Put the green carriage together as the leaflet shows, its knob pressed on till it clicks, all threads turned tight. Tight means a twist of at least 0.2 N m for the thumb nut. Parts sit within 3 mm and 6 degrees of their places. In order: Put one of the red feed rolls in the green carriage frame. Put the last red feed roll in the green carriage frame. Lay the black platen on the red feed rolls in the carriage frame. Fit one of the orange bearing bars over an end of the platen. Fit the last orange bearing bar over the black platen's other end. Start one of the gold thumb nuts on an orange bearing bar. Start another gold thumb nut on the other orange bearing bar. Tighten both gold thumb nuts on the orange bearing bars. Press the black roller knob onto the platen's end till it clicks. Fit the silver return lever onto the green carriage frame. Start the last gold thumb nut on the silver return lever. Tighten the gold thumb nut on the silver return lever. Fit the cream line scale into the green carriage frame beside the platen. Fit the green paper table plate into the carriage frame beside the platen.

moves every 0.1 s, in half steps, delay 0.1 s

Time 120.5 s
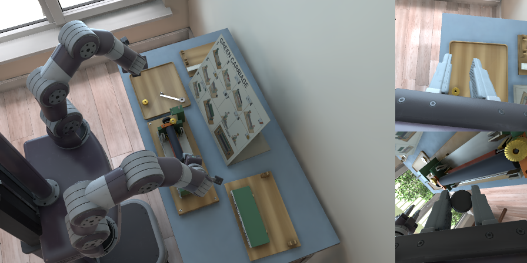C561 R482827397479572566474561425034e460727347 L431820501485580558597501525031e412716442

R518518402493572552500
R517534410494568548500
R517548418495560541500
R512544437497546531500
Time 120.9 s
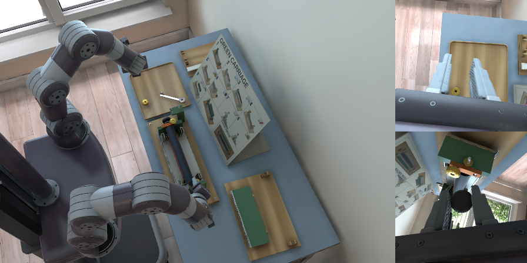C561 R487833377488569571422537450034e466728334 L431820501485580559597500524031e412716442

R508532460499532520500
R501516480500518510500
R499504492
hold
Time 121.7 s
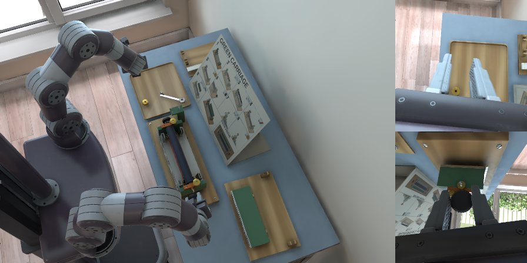C561 R489839370493568573409526467034e472734327 L431820501485580559597501524031e411716442

R507536507500500500500
R506540509
R502532514
R497520519
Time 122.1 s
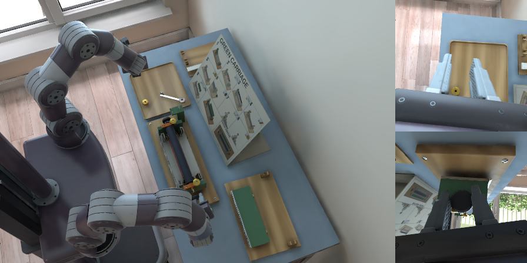C561 R490847372493568573409525467034e478740329 L431820501485580559597501524031e411716442

R495508519
R492500515
hold
hold
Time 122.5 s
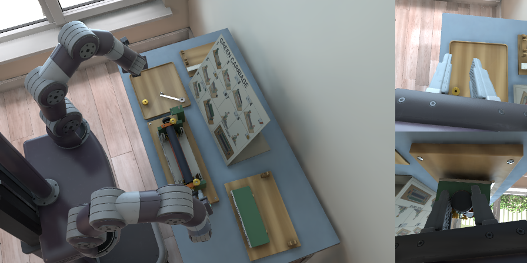C561 R490849376493568573409526467034e479743332 L431820501485580559597501524031e411716442

hold
R497498507
R494498513
R493500517
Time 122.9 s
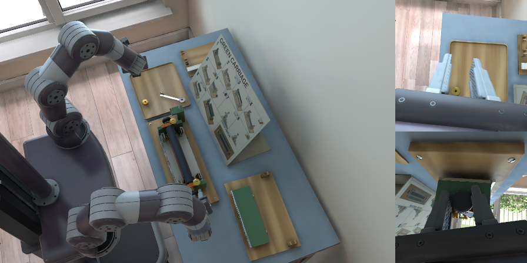C561 R489849377493568573409526467034e478742333 L431820501485580559597501524031e411716442

R493502517
R492502515
R491502520
R491504522
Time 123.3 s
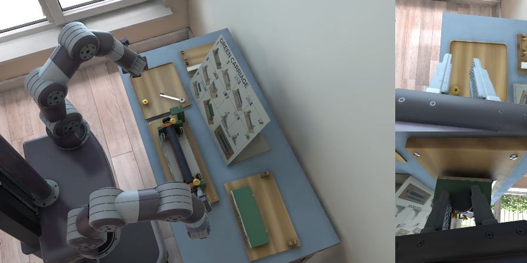C561 R489849378494568573409526468034e478742335 L432819500485579559597501524031e411716442

R491504522
R491504522
R491504522
hold
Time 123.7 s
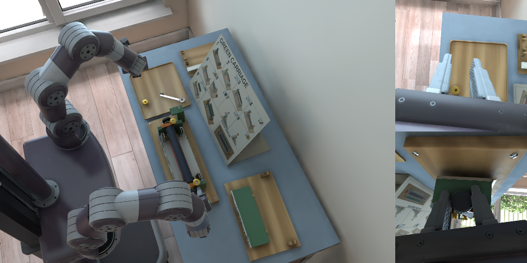C561 R489849379493569572409525467034e478742336 L431819500485579559597501524031e412716442

hold
R492504524
R490502526
R489502528
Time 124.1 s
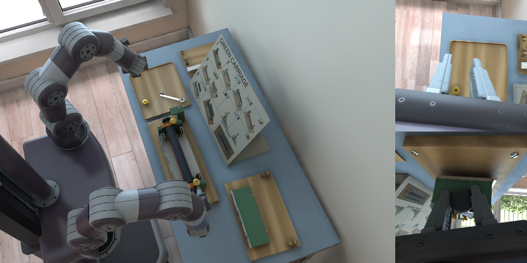C561 R488850379494569572409526467033e478742336 L431819500485579559597501524031e411716442

hold
hold
hold
R492500513
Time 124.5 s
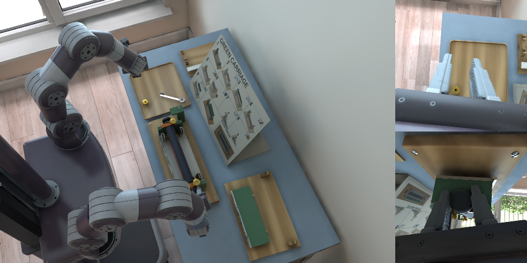C561 R488850379494569572409526467033e477742337 L432819500485579559597501524031e411716442

R497498505
R497496496
R501496492
hold
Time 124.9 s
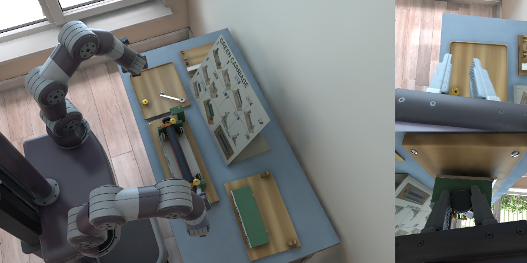C561 R488849379493569572409526467033e478742336 L431820501485580558597501525031e411716442

hold
hold
hold
L527514491492484491509
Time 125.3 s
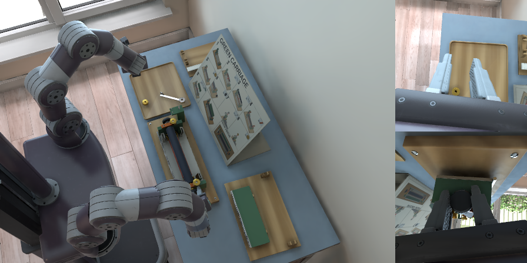C561 R488849379493569572409526467033e478742335 L431820501485580559597501524031e411716442

R498496500 L558532480483464483500
L582552472476448478500
R498498502502500502513 L598566467469436473500
L604576464466432467500
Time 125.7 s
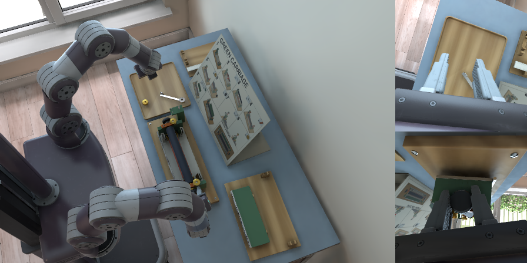C561 R488849379493569572409526467034e478742335 L445828496481589541585494553040e421720447

R497496496 L604580464466430465500
R503486469 L600576465466434465500
R509474444499498496500 L592568470468440467500
R502460439498496486500 L565556479477456473500
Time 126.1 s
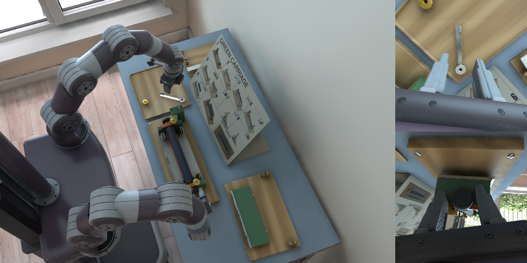C561 R489847375493568573409526467046e478742333 L468845489491599509546496589040e435735456

R487452445498498478500 L535544488487476484500
R477452457499518492500 L513524496494490491500
R474458468502536512500 L502506498
R478470477503536516500
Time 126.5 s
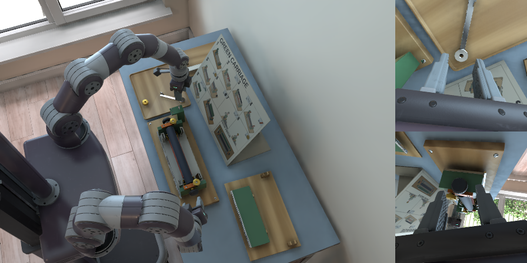C561 R487838364505569572409532475046e471732324 L476853487500600499531501595040e438744460

R485480482502528512500
R490490491501514508500
hold
R498498500500500500500
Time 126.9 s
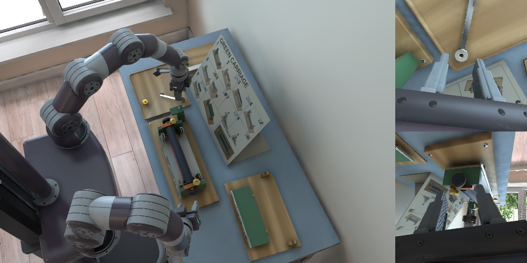C561 R484834361511569572404525491046e465727321 L476853487501600499531500595040e438744460

hold
hold
hold
hold
L498510500
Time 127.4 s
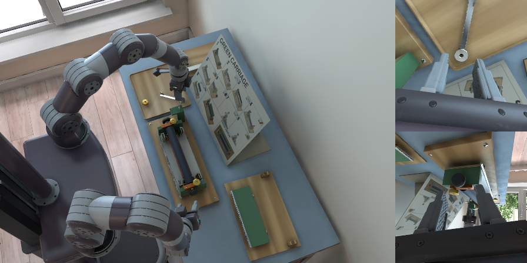C561 R484834361512569572404525491046e465727321 L476853487501600499531500595040e438744460

L496524501
L494534501500498500500
L494540501
L496534501
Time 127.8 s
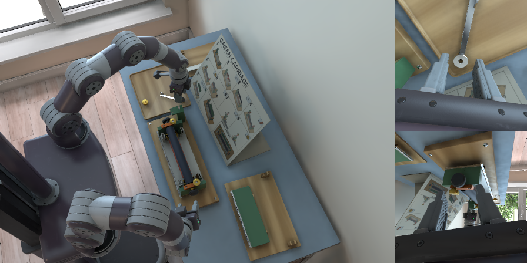C561 R484834361512569572404525491046e465727321 L475859487500600499530501595040e439748461

L498524498
L498514498
hold
L500500498
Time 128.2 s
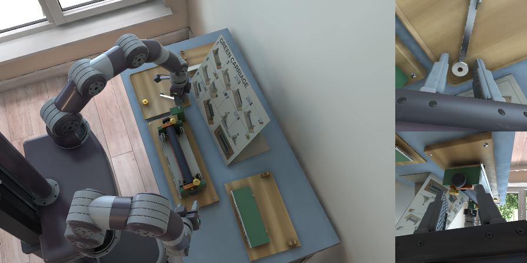C561 R484834361512569572404525491046e465727321 L475864488500600499530501595040e440752462

L500500498500500500460
hold
L498498500
hold
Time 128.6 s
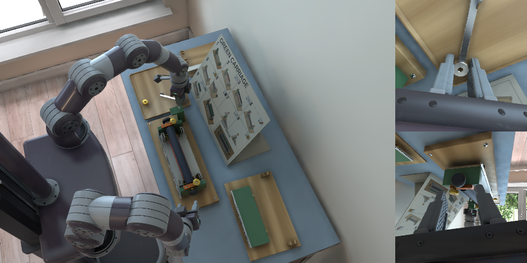C561 R484834361512569572404525491046e465727321 L475865487500600499530501595025e440753462

hold
hold
L497468496500498500500
L499436492500494500500
L496404476500482500500
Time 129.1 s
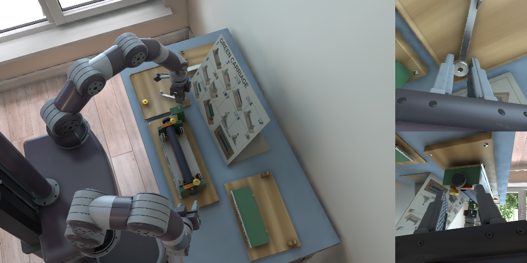C561 R484834361512569572404525491046e465727321 L475860487501600500529500596025e440751462

L491384461500470500500
L492376455500464502500
L492382451498460502500
L490416439498450502500
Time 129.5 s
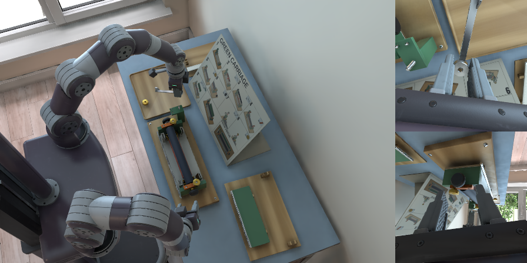C561 R484834361512569572404525491046e465727321 L474836479501600500506500600025e434732453

L488454427500442502500
L489492437500452502500
L491514459498468500500
L495514481498484500500
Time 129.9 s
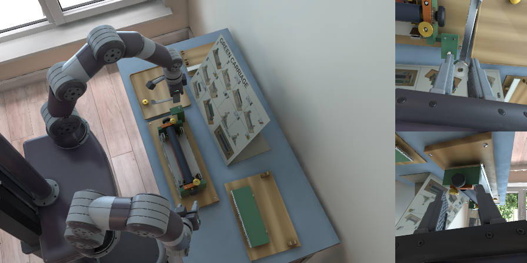C561 R484834361512569572404525491046e465727321 L472829465500600500470500595025e429722443

hold
hold
hold
L498498498
hold
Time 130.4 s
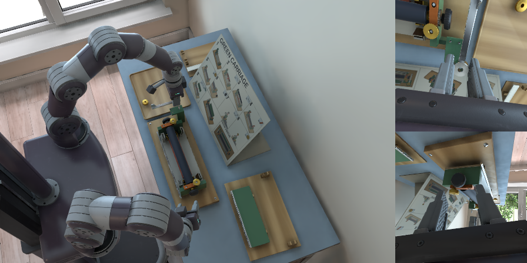C561 R484834361512569572404525491046e465727321 L472830464500600500466500594025e430722443

L501500496500498500500
L508504487
L509510482500498498500
L506514487
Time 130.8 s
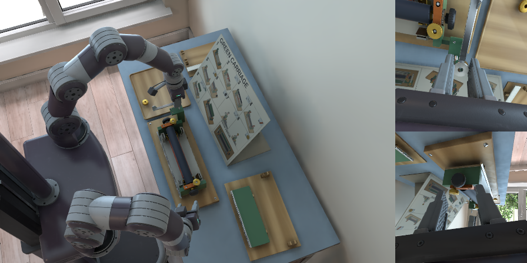C561 R484834361512569572404525491046e465727321 L473831462500600500465500594025e431722442

L503516491
L502516498
L500512500
L498504500
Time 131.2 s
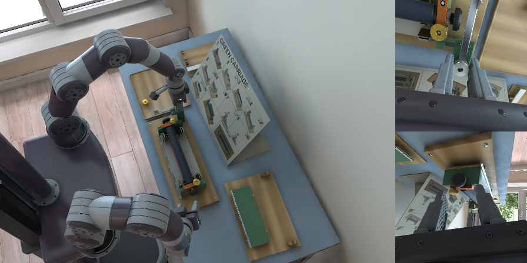C561 R484834361512569572404525491046e465727321 L474835461501600499465501594025e433725442

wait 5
L498498500
hold
hold
L498504500
L498510500
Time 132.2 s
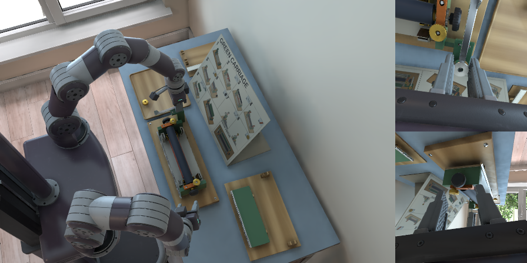C561 R484834361512569572404525491046e465727321 L474835461501600499465501594025e433725442

L498514500
L498514500
L498514500
L498512498
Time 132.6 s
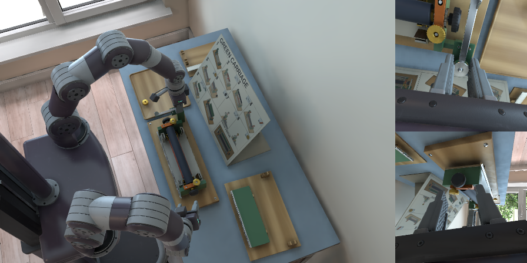C561 R484834361512569572404525491046e465727321 L474838461501600499465501594025e434727443

hold
hold
L498502500500500500510
L498494500500500500515
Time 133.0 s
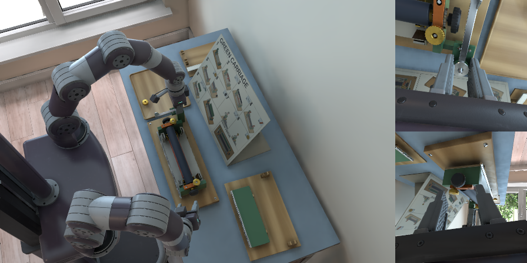C561 R484834361512569572404525491046e466727321 L474840461501600500465501594025e435728443

L498460500500498500500
L492430503500490500500
L477440510500458500500
L465462520500426500494
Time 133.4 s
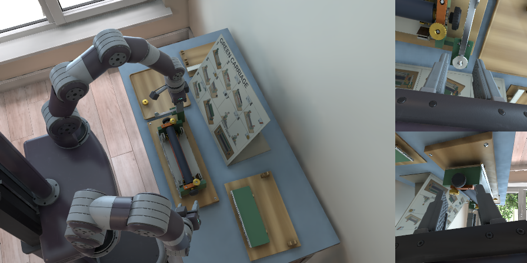C561 R485834361511569572404525491046e465727321 L474832461501600500462501592040e431723442

L460480525500412502500
L458488525500408502506
L458490525500406502500
L458494525500406502500
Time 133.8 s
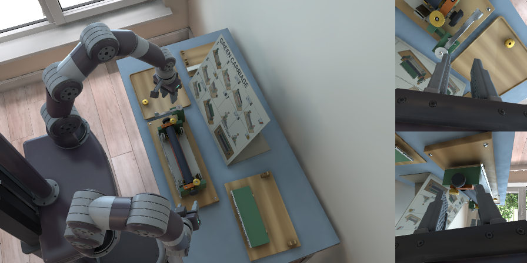C561 R484834361512569572404525491046e465727321 L465827466501600500415501553038e425718443

L458514525500406500500
L458534525500406500500
L459544523500406502500
L459546523500406502500
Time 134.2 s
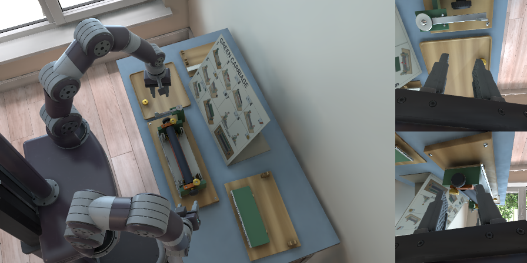C561 R484834361512569572404525491046e465727321 L456830472501600499401501483040e421719447

L457548523500406502500
L457546523502406502500
L457546523502408502500
L459544523502408500500
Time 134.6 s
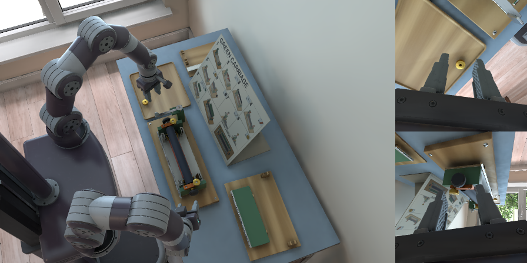C561 R484834361512569572404525491046e465727321 L448841478501600499438500422040e421724454

L463542522500412500500
L467538520500420502500
L472528515502440502500
L481518509502460500500
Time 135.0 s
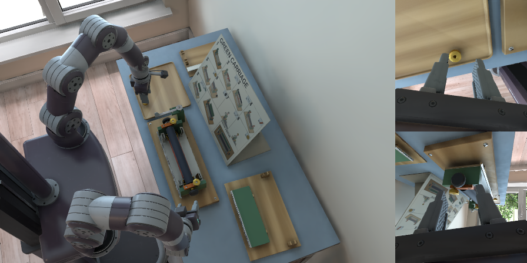C561 R484834361512569572404525491046e465727321 L439851483501600499499499400040e420731462

L490508504502480500500
hold
L498498498500500500500
hold
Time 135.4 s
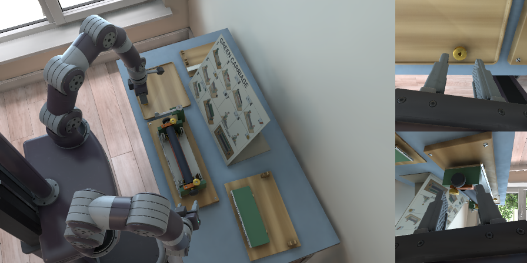C561 R484834361512569572404525491046e465727321 L437853485501600500518500402040e419732464

hold
L500510500
L498524502
L498534502
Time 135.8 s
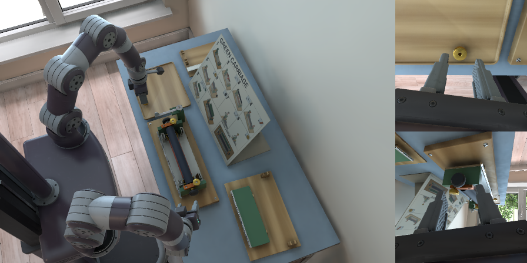C561 R484834361512569572404525491046e466727321 L437854485501600500518499402040e419733464

L498538502
L498532500
L500522498
L500512498
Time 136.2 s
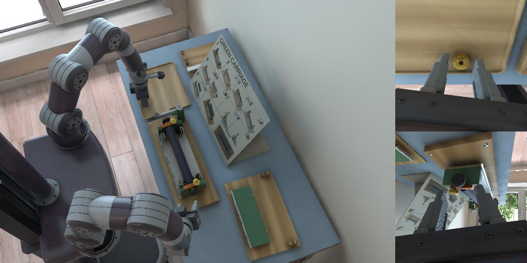C561 R484834361512569572404525491046e465727321 L437862485501600499518499402040e421740467

L498506500
hold
hold
L500498498500500502460
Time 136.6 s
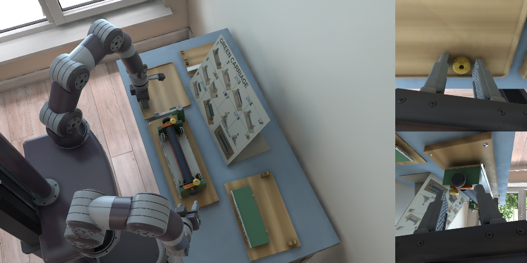C561 R484834361512569572404525491046e465727321 L437864485501600500518499402040e422742468

hold
hold
hold
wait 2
L500472498
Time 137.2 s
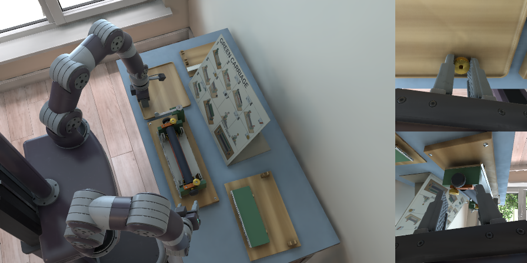C561 R484834361512569572404525491046e465727321 L437864485500600500518500402024e422742468

L505442495500502500500
L525418482500504500500
L547406466500506500500
L562404457500506500500
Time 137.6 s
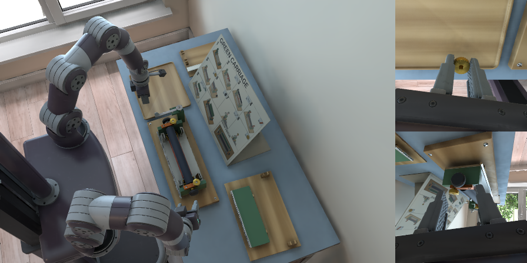C561 R484834361512569572404525491046e465727321 L440854484500600500517500401024e421733463

L569408454498506500500
L569408454498508500500
L571414454498508500500
L577448449
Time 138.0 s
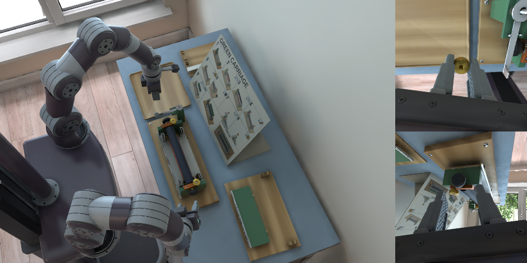C561 R484834361512569572404525491046e465727321 L454833474500600500511500401024e422720448

L578482446
L564504457500500498500
L544512470
L520508485
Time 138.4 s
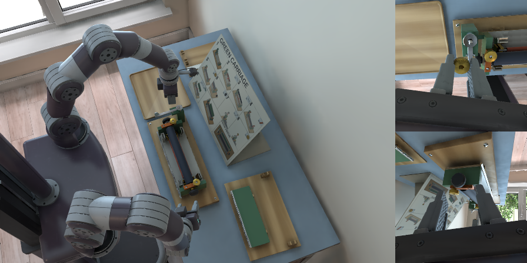C561 R485834361512569572404525491046e465727321 L470827463500600500510500400024e428720441

hold
L498498498
L498498498500502500500
hold
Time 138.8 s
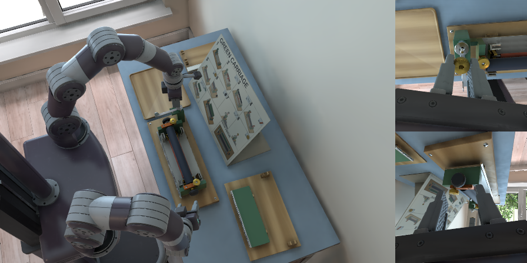C561 R484834361512569572404525491046e465727321 L473828461501600500510500400024e429721441

L500498500500500500500
L500502500
L506516501
L514528502
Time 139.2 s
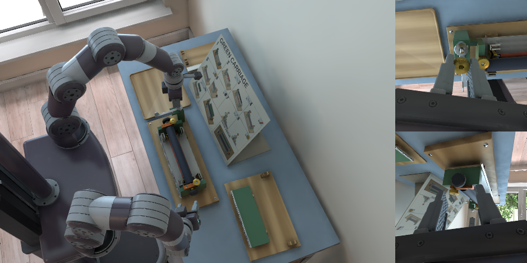C561 R484834361512569572404525491046e465727321 L473829461500600500509500400024e430721441

L512526502
L502518500
L498512498
L496512499
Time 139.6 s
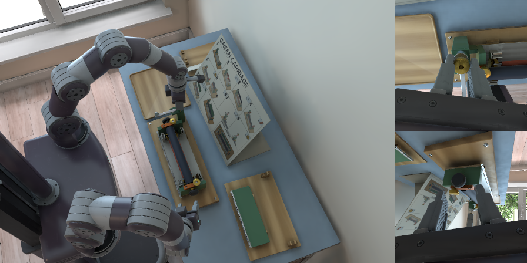C561 R485834361512569572404525491046e465727321 L476834461500600500509500400024e433725442

L496514499
R500500500
hold
hold
